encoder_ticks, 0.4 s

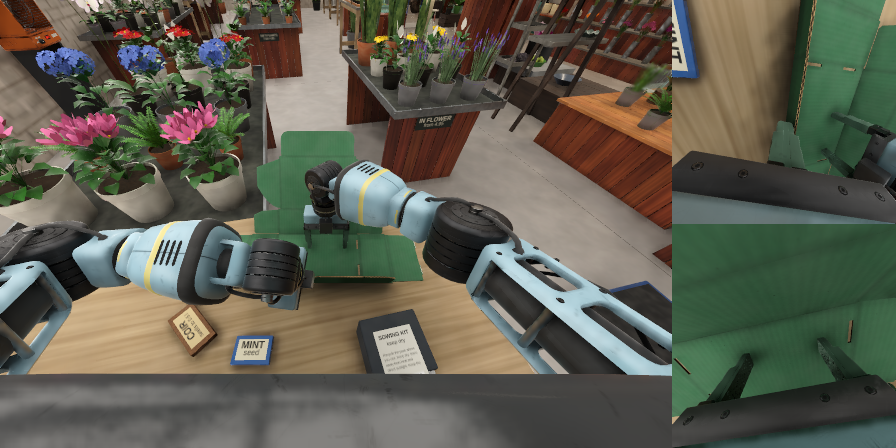R joints 95 -6 -87 43 -97 87 -131, 545 26 16, -18 0 -98, 0 -100 0, 90. L joints 92 31 -91 127 -131 92 -2, 399 86 70, 34 -1 -94, 93 -13 34, 0. Torso joints 440. Base. Head 0 50. Camera 171 0 548, 64 0 -76, 0 -100 0
3133,1978,1054,2537,939,3039,557,90,3096,2402,1009,3497,555,3100,2028,0,440,0,0,2048,2049,2616

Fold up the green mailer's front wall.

3126,1975,1053,2528,940,3036,550,90,3134,2452,1014,3473,781,3064,1716,0,440,0,0,2048,2049,2616
